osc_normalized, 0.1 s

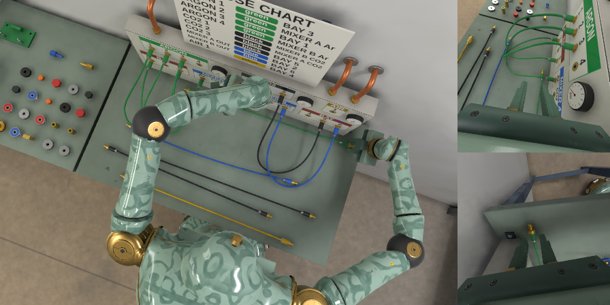R 613 -307 865, 13 31 -94, -98 -7 -16, 24. L 561 202 1030, -1 64 -77, 100 1 -1, 28. Base. Camera 254 35 2072, 15 5 -99, 35 -94 0

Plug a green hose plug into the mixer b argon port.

[0.019, 0.011, -0.049, 0.000, 0.000, 0.000, 0.56, 0.000, 0.000, 0.000, 0.000, 0.000, 0.000, 0.50, 0.000, 0.000, 0.000]
